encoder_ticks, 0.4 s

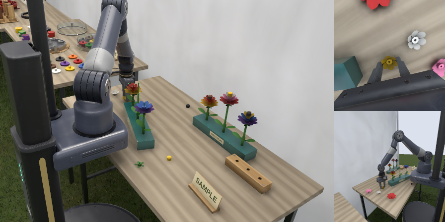R joints -47 60 82 0 37 57, 392 356 26, 0 1 -100, 19 98 1, 40. Torso joints 550. Base. Camera -359 -1013 876, 52 69 -51, 82 -57 6
1516,2730,2981,2053,2474,2699,40,550,0,0,2048

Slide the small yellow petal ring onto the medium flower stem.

1519,2689,2989,2052,2511,2691,37,550,0,0,2048
